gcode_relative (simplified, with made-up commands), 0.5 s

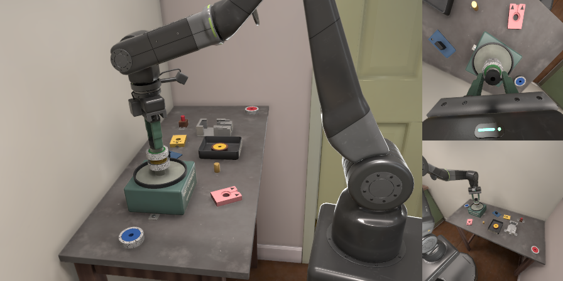R 566 19 1074, 0 0 -100, -74 68 0, 42. Base. Camera 118 685 1447, 36 -82 -44, -93 -37 -7

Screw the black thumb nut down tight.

G91 G1 X-0.3 Y0.0 Z-0.3 A0.1 B0.1 C58.8 S41.7
